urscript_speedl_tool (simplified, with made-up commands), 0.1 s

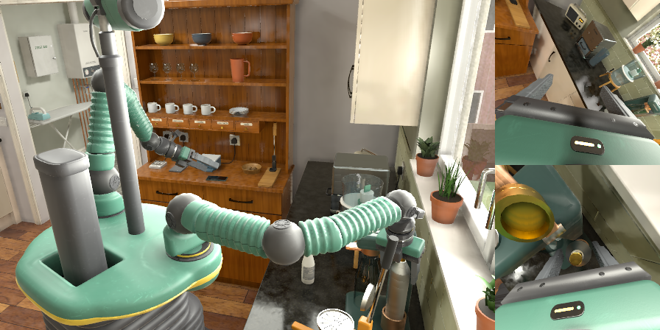R 405 684 880, 20 95 24, 77 0 -64, 67. L -173 578 1458, 81 53 25, 50 -41 -77, 110. Base. Camera 893, -1 37 93, 100 3 0

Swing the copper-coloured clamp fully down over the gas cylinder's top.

right: speedl(in_tool([0.022, -0.004, -0.180, 0.00, 0.00, 0.00]), a=5)
right: rq_move(100)
left: speedl(in_tool([0.000, 0.000, 0.000, 0.00, 0.00, 0.00]), a=5)
left: rq_move(0)
set_base([0.000, 0.000, 0.00])
